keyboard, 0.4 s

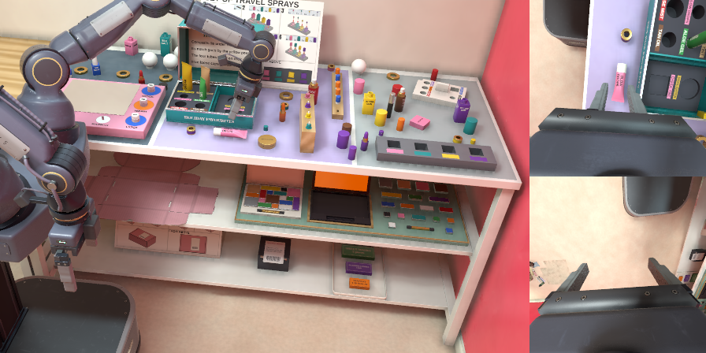R -317 821 785, 0 100 0, 8 0 100, 110. L -52 875 1459, -34 94 1, 6 1 100, 35. Base. Camera 1749, 3 61 80, 100 -5 0

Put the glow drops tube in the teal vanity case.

L> d4 f9 w3 e1 j3
